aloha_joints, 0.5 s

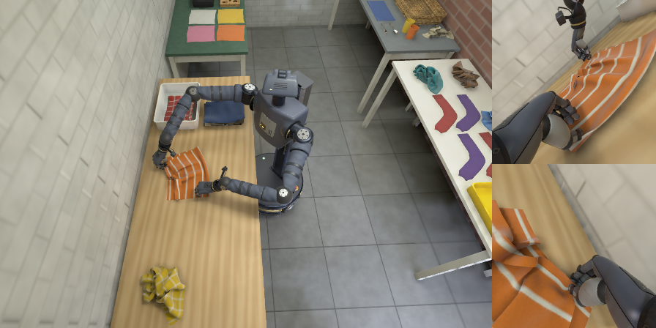R joints 100 37 -121 66 90 -46 37, 695 -302 17, -14 1 -99, 99 -7 -14, 0, tips 16 48 121, 21 57 125, 4 54 124, -13 52 122, -28 54 109. L joints 76 31 -89 90 62 -35 20, 615 -2 20, 16 -18 -97, -64 73 -24, 16, tips 15 -31 124, 21 -62 125, 4 -62 125, -12 -63 122, -28 -65 109. Torso joints 586. Base. Camera 861 692 1423, -34 -41 -85, -76 65 -1
[1.332, 0.533, -1.546, 1.574, 1.088, -0.615, 0.356, 0.16, 0.015, -0.031, 0.124, 0.021, -0.062, 0.125, 0.004, -0.062, 0.125, -0.012, -0.063, 0.122, -0.028, -0.065, 0.109, 1.737, 0.654, -2.110, 1.154, 1.572, -0.802, 0.646, 0.00, 0.016, 0.048, 0.121, 0.021, 0.057, 0.125, 0.004, 0.054, 0.124, -0.013, 0.052, 0.122, -0.028, 0.054, 0.109, 0.586, 0.000, 0.000, 0.000]

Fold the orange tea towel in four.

[1.331, 0.533, -1.546, 1.573, 1.085, -0.613, 0.358, 0.18, 0.016, -0.030, 0.125, 0.021, -0.063, 0.125, 0.004, -0.062, 0.125, -0.012, -0.063, 0.122, -0.028, -0.065, 0.109, 1.785, 0.697, -2.143, 1.256, 1.464, -0.773, 0.791, 0.00, 0.018, 0.068, 0.110, 0.020, 0.041, 0.119, 0.004, 0.049, 0.121, -0.013, 0.051, 0.122, -0.028, 0.054, 0.109, 0.586, 0.000, 0.000, 0.001]
